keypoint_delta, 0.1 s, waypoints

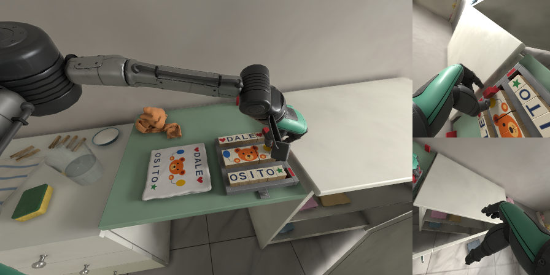R 453 66 33, 0 100 0, 24 0 97, 96, tips 15 -12 123, 21 106 124, 4 106 125, -13 107 122, -28 104 102. L 174 312 290, -1 95 31, -100 2 -9, 17, tips 16 -24 124, 15 -68 126, 7 -45 65, -10 -42 58, -22 -40 53. Base. Head 15 28. Camera 378, -5 69 72, 100 7 0

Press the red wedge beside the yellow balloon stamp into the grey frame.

R500501500 L486480521496509456505511457t500502500i500496500m500501506r500501505l500500502 B500499500 E498500
